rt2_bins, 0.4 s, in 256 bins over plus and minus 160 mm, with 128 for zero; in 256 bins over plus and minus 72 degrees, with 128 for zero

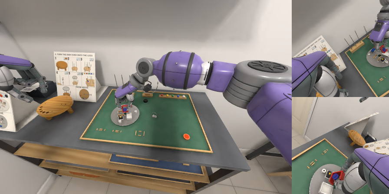R 526 96 88, 3 0 -100, 0 100 0, 2, tips 16 40 122, 15 70 125, 6 45 63, -10 43 56. L 421 332 250, 1 0 -100, -99 15 0, 16, tips 15 -25 124, 15 -69 126, 7 -44 74, -10 -40 66. Base. Head 0 39. Camera 186 0 426, 78 0 -63, 0 -100 0

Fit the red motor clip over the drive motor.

0 136 83 128 131 117 127 255 128 128 128 128 128 128 128 128 128 128 128 128 128 128 128 128 128 128 211 128 128 128 128 128 128 128 128 128 128 128 128 128 128 128 128 128
